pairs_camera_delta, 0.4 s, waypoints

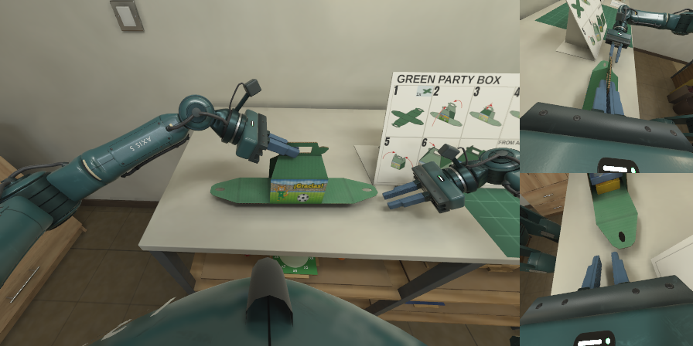R 332 68 505, -82 39 42, 2 -71 70, 20. L 72 -50 439, 91 30 30, 0 71 -70, 3. Base. Head 2 45. Camera 1301, 0 -71 -71

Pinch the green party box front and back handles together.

R: position x=-10 y=+11 z=+9 rotation rx=-0.1 ry=-0.6 rz=-0.1 | L: position x=-1 y=+13 z=-32 rotation rx=-0.1 ry=+0.2 rz=+0.0 grip=+1 | base forward=+0 left=+0 turn_left=+0.0
